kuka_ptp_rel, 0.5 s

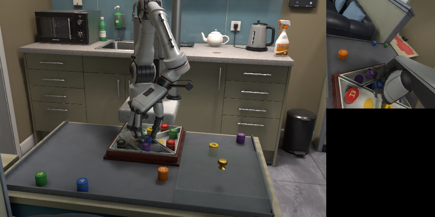R joints -27 14 107 -62 69 83, 601 131 851, 0 0 -100, 62 -79 0, 26, tips 21 42 177, 33 89 178, 9 90 178, -14 61 79, -31 59 72. Torso joints 373. Base. Camera 1637 336 1363, -93 -13 -36, -15 99 2

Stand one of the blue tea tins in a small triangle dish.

PTP_REL {A1 0.07, A2 0.25, A3 0.15, A4 -0.05, A5 -0.40, A6 0.40}
GRIP(10.9)
SET_thumb({thumb_x -0.5, thumb_y -6.9, thumb_z 2.2})
SET_index({index_x 0.8, index_y 3.7, index_z 1.2})
SET_middle({middle_x 0.1, middle_y 3.9, middle_z 1.7})
